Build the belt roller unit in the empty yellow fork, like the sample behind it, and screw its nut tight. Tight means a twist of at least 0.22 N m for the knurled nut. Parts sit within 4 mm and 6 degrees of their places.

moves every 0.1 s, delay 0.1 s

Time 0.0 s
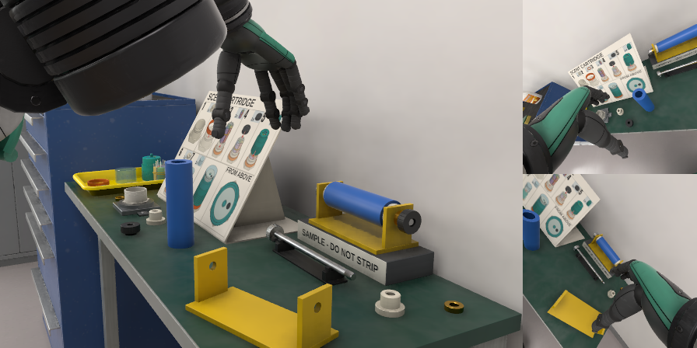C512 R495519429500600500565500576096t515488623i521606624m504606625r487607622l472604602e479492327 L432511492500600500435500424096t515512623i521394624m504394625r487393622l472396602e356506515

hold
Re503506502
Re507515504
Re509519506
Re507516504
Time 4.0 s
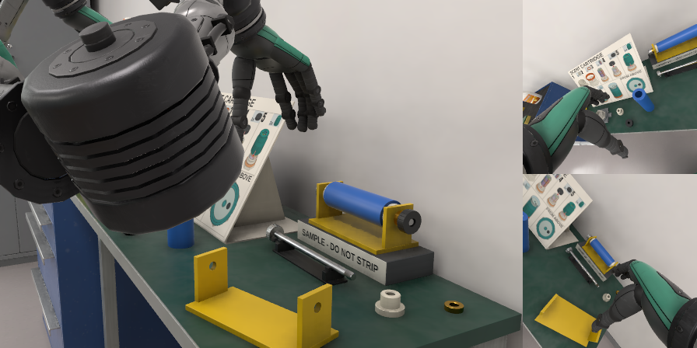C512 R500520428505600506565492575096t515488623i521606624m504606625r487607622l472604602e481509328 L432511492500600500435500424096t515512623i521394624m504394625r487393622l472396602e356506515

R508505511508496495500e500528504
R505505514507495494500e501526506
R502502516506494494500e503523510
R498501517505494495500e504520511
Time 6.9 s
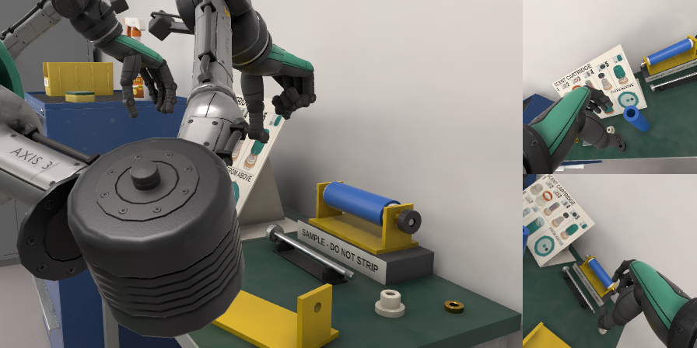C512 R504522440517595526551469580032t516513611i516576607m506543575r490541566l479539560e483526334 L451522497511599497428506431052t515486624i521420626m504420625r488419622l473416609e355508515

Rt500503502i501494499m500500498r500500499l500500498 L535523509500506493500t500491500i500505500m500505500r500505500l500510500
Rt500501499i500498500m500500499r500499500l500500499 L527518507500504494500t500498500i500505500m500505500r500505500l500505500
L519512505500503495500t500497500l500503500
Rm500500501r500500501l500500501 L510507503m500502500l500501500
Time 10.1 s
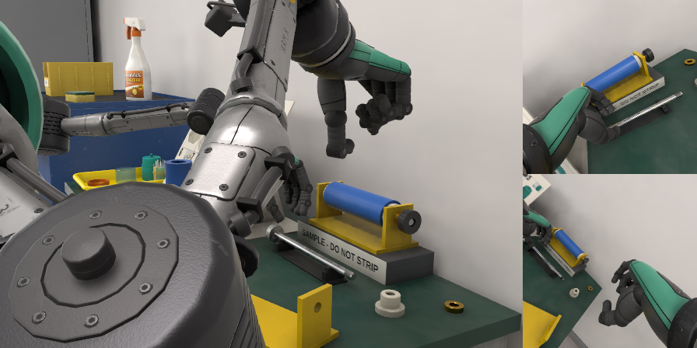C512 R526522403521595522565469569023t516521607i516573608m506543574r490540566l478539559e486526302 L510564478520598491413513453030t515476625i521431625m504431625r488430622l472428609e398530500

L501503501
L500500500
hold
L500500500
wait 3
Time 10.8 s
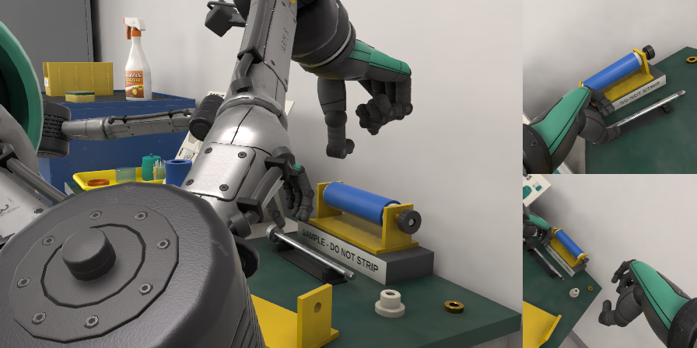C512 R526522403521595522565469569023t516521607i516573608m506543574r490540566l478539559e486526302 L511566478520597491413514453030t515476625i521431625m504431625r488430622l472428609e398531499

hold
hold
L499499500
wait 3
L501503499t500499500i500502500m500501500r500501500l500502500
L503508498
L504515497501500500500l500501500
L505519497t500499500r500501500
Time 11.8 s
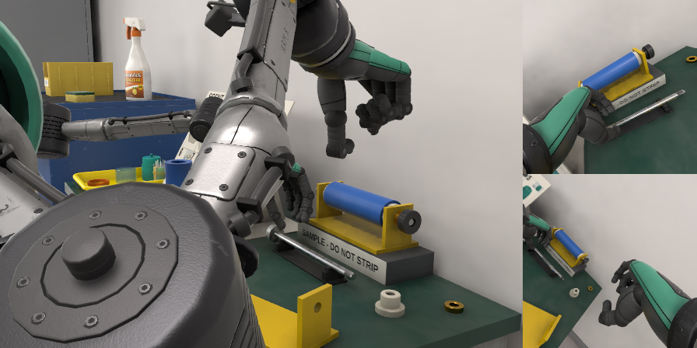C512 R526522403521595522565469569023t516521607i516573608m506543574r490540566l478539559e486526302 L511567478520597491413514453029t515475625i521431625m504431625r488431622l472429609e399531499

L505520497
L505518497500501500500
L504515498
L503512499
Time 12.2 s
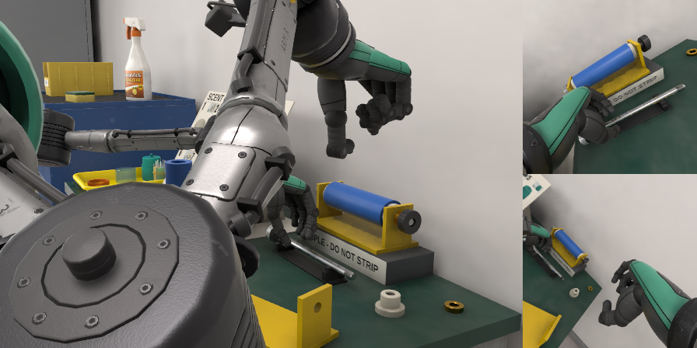C512 R526522403521595522565469569023t516521607i516573608m506543574r490540566l478539559e486526302 L513575477520598491413514454027t515474625i521433625m504432625r488432622l472430609e400535496

L502507500
L501505499
hold
hold
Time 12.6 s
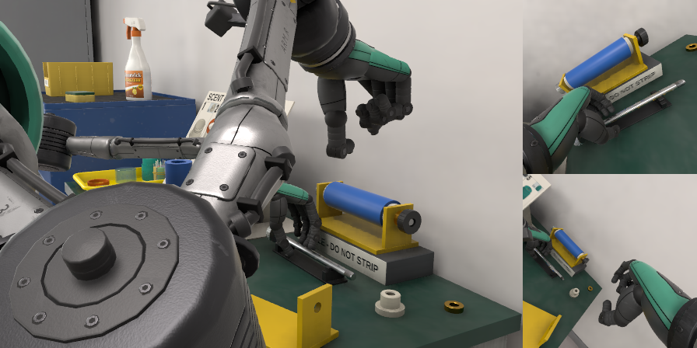C512 R526522403521595522565469569023t516521607i516573608m506543574r490540566l478539559e486526302 L514578477520598491412514454027t515474625i521433625m504432625r488432622l472430609e401536495

hold
Lt500497500i500503500m500503500r500503500l500503500
Lt500495500i500505500m500505500r500505500l500505500
Lt500495500i500505500m500505500r500505500l500505500
Lt500495500i500506500m500505500r500505500l500505500
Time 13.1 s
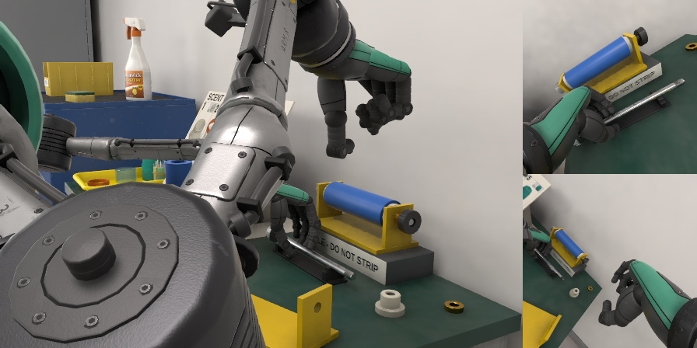C512 R526522403521595522565469569023t516521607i516573608m506543574r490540566l478539559e486526302 L514579477520598491412514454021t515471625i521436626m504435625r488435622l472433609e401536495

Lt500495500i500506500m500505500r500505500l500506500
Lt500495500i500506500m500505500r500505500l500506500
Lt500495500i500506500m500505500r500505500l500504500
Lt500495500i500506500m500505500r500505500l501500500
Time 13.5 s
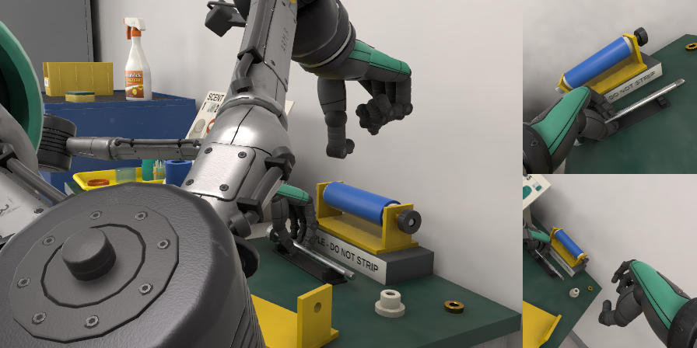C512 R526522403521595522565469569023t516521607i516573608m506543574r490540566l478539559e486526302 L515579477520598491412514454009t515466625i521443626m504441625r488441622l472438610e401536495

Lt500500499i500506500m500505500r500505500
Li500501499m500505500r500505500
Lt500495498i500504498m500500499r500507500l500502499
Lt501489498i500505498m500500499
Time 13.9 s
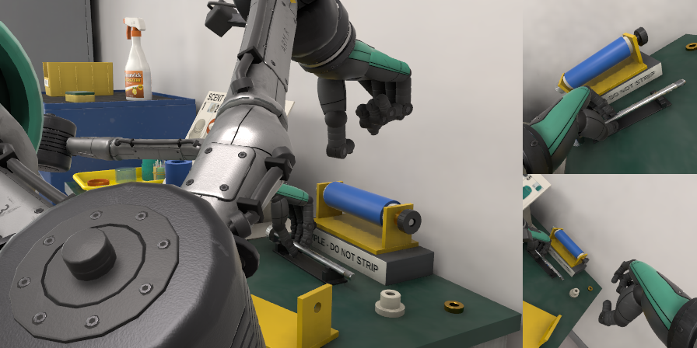C512 R526522403521595522565469569023t516521607i516573608m506543574r490540566l478539559e486526302 L514579477520598491412514454005t515466624i521446626m504447626r488447622l473437610e401536495

Lt501485497i499507498m500501499r500503499l500501500
Lt501485496i499508498m500502499r501503498l500501500
Li499509497r501504498
Lr501504498l500502499
hold
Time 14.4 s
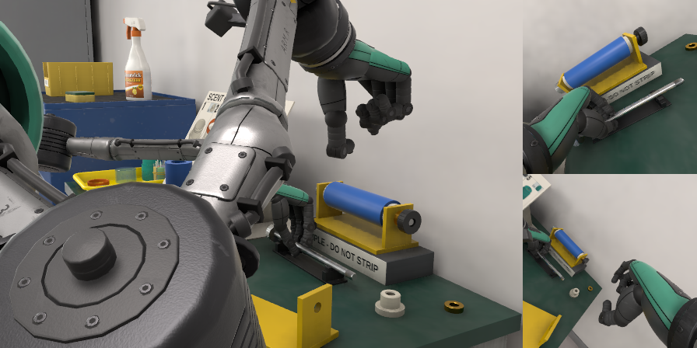C512 R526522403521595522565469569023t516521607i516573608m506543574r490540566l478539559e486526302 L515579477520598491412514454002t515463625i521446626m504447625r487449622l472438609e401536495

L499496500
L499492500
L500487500
L500485499
L500486499e502492503
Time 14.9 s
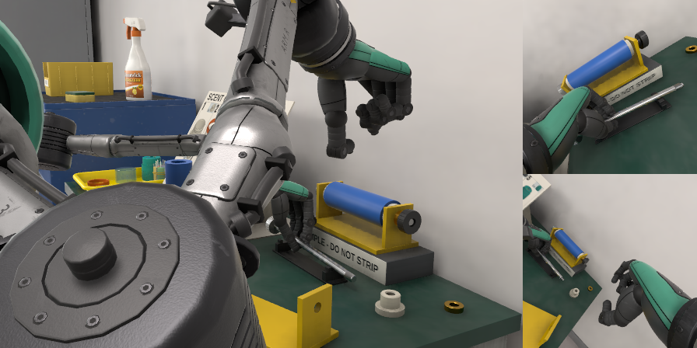C512 R526522403521595522565469569023t516521607i516573608m506543574r490540566l478539559e486526302 L514577477520598491412514454001t515463625i521446626m504447624r488450622l472439609e401536496

L500489500i499510496r500501500l500499501
L500493500
hold
L499497500t502489496l500501500
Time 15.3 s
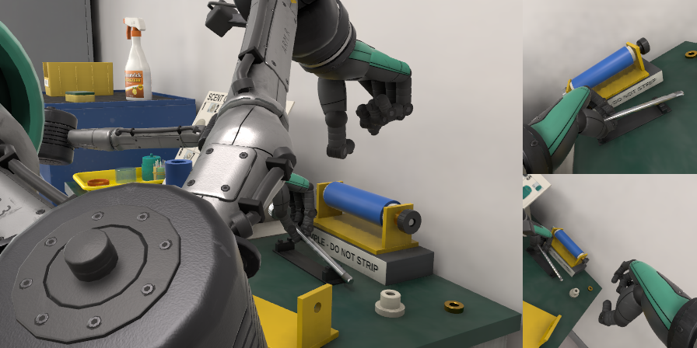C512 R526522403521595522565469569023t516521607i516573608m506543574r490540566l478539559e486526302 L515573477520598491412514454000t515461624i521446626m504448624r488451621l472438609e401533496

hold
hold
Lr500502499l501501500
hold
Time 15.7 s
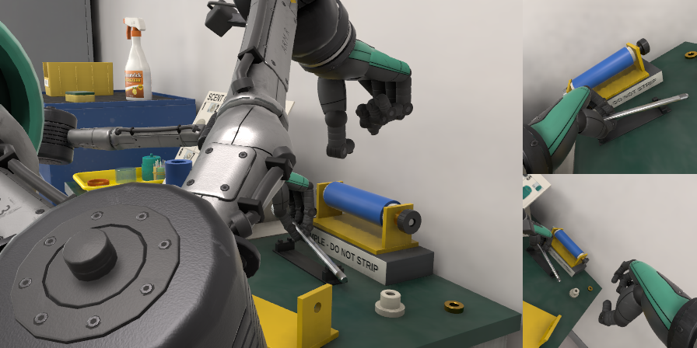C512 R526522403521595522565469569023t516521607i516573608m506543574r490540566l478539559e486526302 L514573477520598491412514454000t514461624i521446626m504448624r488451622l472439609e401533496

hold
L500497500498500499500
L499495500496500498500
L499493501493500497500
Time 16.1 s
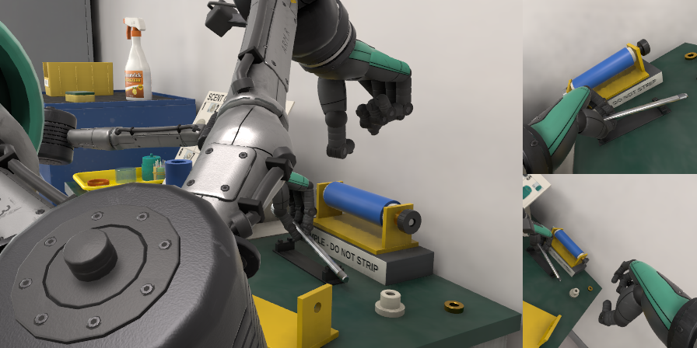C512 R526522403521595522565469569023t516521607i516573608m506543574r490540566l478539559e486526302 L515572477521597490412514454000t515461624i521446626m504448624r488452621l473440609e401533497

L499492502491500497500
L499491501490500496500
L499491501491500496500
L499493501492500497500
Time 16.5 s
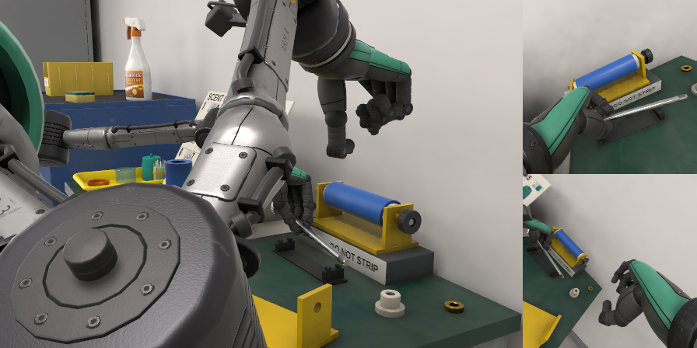C512 R526522403521595522565469569023t516521607i516573608m506543574r490540566l478539559e486526302 L514569477525594478413512452000t515461624i521446626m504448624r488452621l473440609e399534498

L499494501494500497500t503491497l500501500
hold
hold
hold
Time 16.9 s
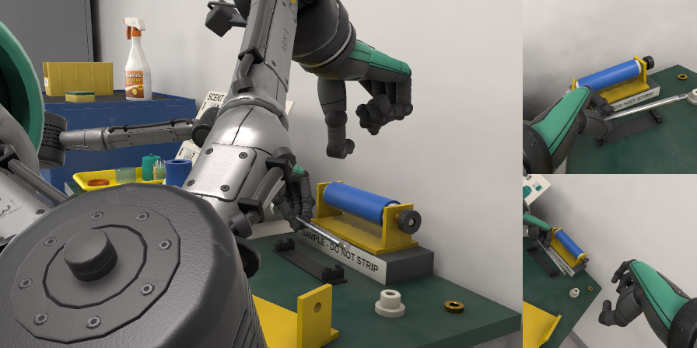C512 R526522403521595522565469569023t516521607i516573608m506543574r490540566l478539559e486526302 L514568477528592472414512451000t515461624i521446626m504448624r488452621l472440609e396535498

hold
hold
R497500505 L499493500
R494501510500501500500 L499487500
R492503515500502500500 L499480501
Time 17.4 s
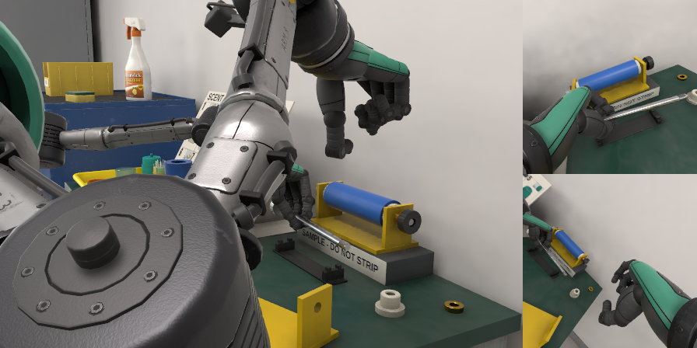C512 R526522404521595522565469569023t516521607i516573608m506543574r490540566l478539559e486525302 L514567477528592472414512451000t515461624i521446626m504448624r488452621l472441609e396535499

R491504517500502500500e508482504 L498477501
R489504519501503500500e515509520 L497472502500499499500
R485506529501503500500e524533540 L496463503e500484506
R481508537500504500500 L495453504500498499500e500479507
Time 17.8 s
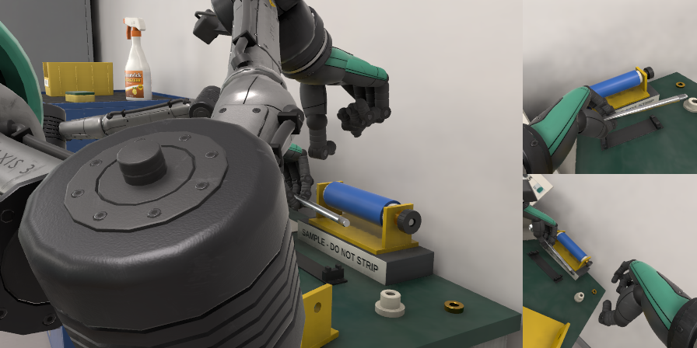C512 R523524410522595521568469567023t516521607i516573608m506543574r490540566l478539559e490520305 L514559477529592472414512451000t515461624i521446626m504448624r488452621l472441609e396532500

R479508542500504500500 L494445506500498499500e501476506
R478508541500505500500 L492446507500498499500e500478505
R480507537500505500500 L490446509500498498500e498479505
R483506531501504499500 L488448510500497497500e495480506
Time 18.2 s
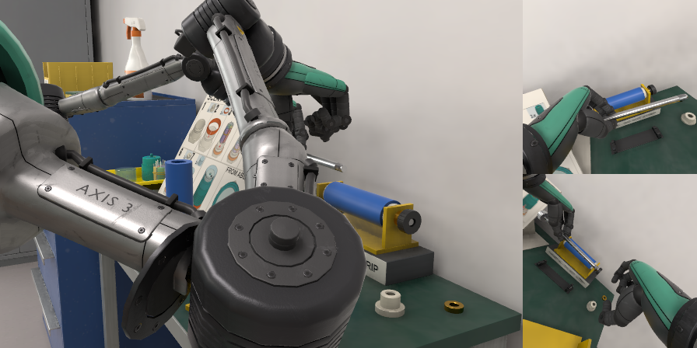C512 R515528426523595520572470563023t516521607i516573608m506543574r490540566l478539559e499532327 L512539480531591473415514448000t515461624i521446626m504448624r488452621l472441609e396524502

R488505523 L483453514501495497500
R492503514500501500500 L479459518501494496500
R495500507500501500500 L473470525501493494500
L468481529501492493500
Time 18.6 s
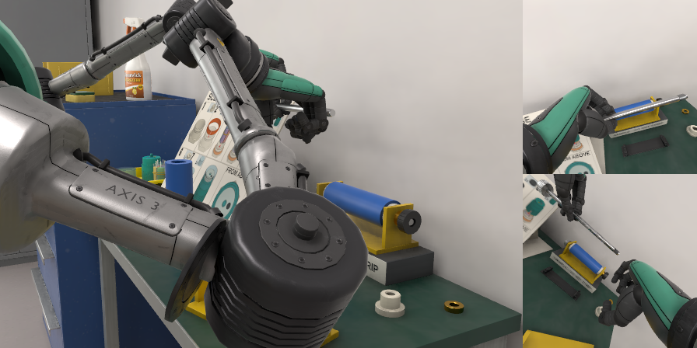C512 R510530436524595519574469560023t516521607i516573608m506543574r490540566l478539559e502536341 L504519487538590477420519442000t515461624i521446626m504448624r488452621l472441609e392517505

R499500500 L464494533500490493500
L463503533500490492500e451507510
L466511531500491493500e452507506
L471512526500493494500e458506503
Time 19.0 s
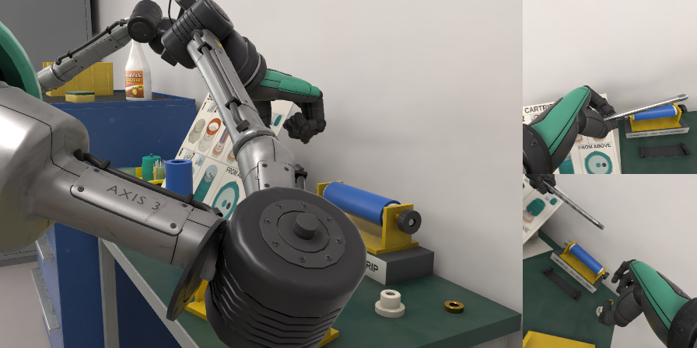C512 R509530437524595520574469559023t516521607i516573608m506543574r490540566l478539559e502536342 L492517498549585483430526434000t515461624i521447626m504448624r488452621l472441609e376519509

L480509518500495495500e470504500
L487508511500496497500
L494502505
L497501502
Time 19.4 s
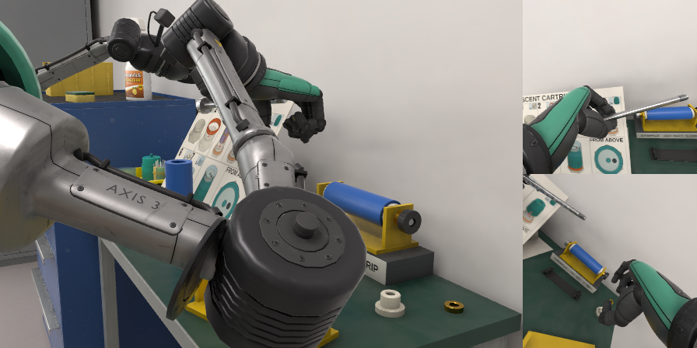C512 R509530437524595520574469559023t516521607i516573608m506543574r490540566l478539559e502536342 L483521507557581487438532428000t515461624i521447626m504448624r488452621l472441609e362521510

hold
hold
B500501500
B500504500
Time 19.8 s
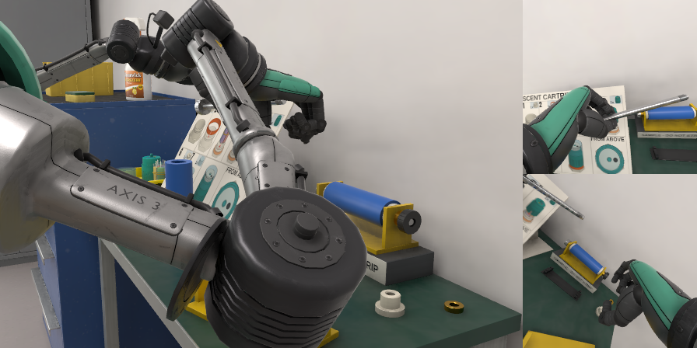C512 R509530436524595520574469559023t516521607i516573608m506543574r490540566l478539559e502536342 L483521507557581487438531428000t515461624i521447626m504448624r488452621l472441609e361521510

B501511500
B501519500
B502527501
B502534501
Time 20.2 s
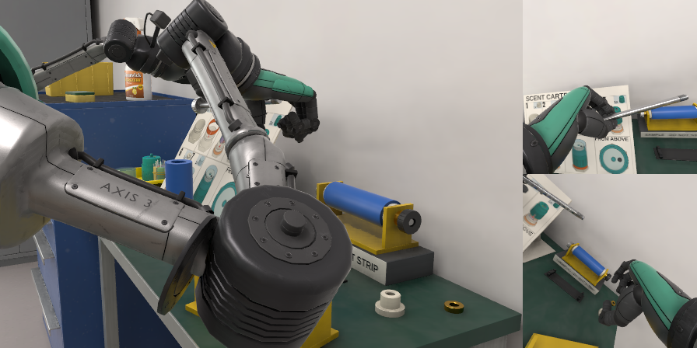C512 R507530439524595520574469559023t516521607i516573608m506543574r490540566l478539559e499536345 L481521510556582487438531428000t515461624i521447626m504448624r488452621l472441609e359521513

B503541501
B503548501
B503554502
B503560501
